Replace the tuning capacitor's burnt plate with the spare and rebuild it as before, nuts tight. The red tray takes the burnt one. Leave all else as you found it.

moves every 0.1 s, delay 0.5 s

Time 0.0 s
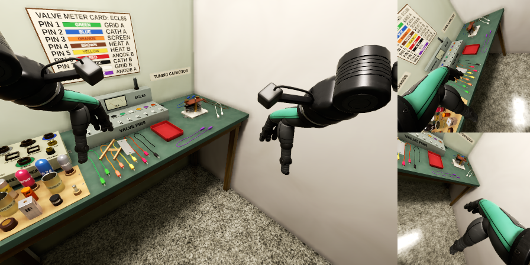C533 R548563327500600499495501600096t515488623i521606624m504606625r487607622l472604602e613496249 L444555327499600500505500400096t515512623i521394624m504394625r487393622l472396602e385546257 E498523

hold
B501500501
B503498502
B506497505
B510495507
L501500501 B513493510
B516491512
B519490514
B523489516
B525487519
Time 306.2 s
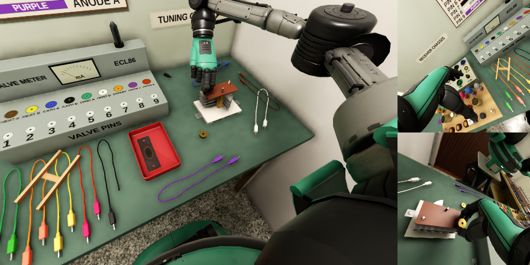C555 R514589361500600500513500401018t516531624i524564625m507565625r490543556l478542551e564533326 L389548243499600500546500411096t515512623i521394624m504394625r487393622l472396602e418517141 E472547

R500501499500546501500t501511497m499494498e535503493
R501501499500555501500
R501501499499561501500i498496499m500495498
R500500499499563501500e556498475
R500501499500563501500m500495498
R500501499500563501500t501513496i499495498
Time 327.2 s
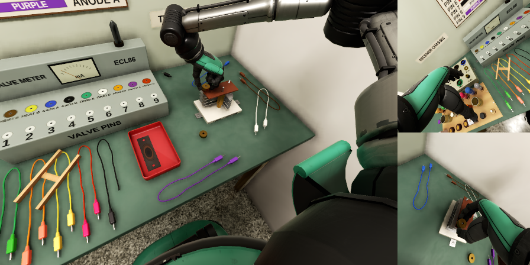C555 R515589360500600500589500546025t515527624i524567625m506567625r490542556l478542551e570517323 L389547243499600500546500411096t515512623i521394624m504394625r487393622l472396602e418517141 E472547

R502499500501442501500r500500502l501499504
R501500501501449501500r500500502
R501500502501454501500r500500502
R501500502500457501500r500500502l500500501
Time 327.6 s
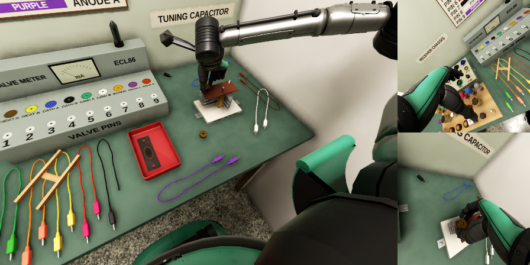C555 R514590360500600499522501598028t515526624i524569625m506568625r490541561l478540554e590519316 L389547243499600500546500411096t515512623i521394624m504394625r487393622l472396602e418517141 E472547

R501499502500458501500r500500502
R501499502500458500500
R501500502500456500500r500499501e486505513
R500500501500453500500
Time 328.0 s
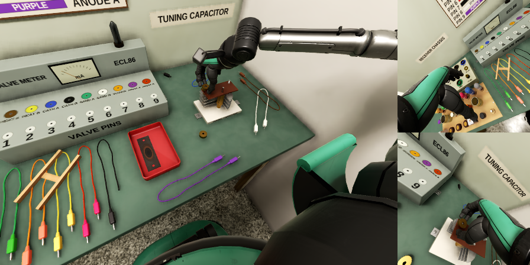C555 R515590360500600500444500583029t515525624i524569625m506568625r490541563l479539559e605526305 L389547243499600500546500411096t515512623i521394624m504394625r487393622l472396602e418517141 E472547

R500500500500449500500
R499499501500443500500
R499500501500439500500
R499500500500437500500
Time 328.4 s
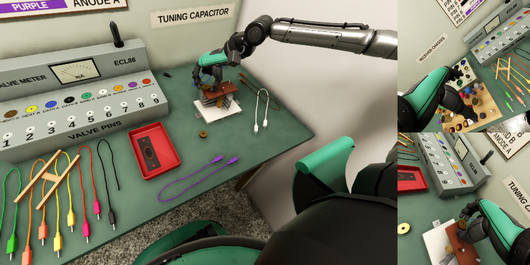C555 R515590360500600500407500537029t515525624i524569625m506568625r490541565l479539559e606527305 L389547243499600500546500411096t515512623i521394624m504394625r487393622l472396602e418517141 E472547

R499500500500437499500
R499500500500437499500e443497520
R500499500500442499500t500505500i499495500m500496500
R500499500501451499500e461493509
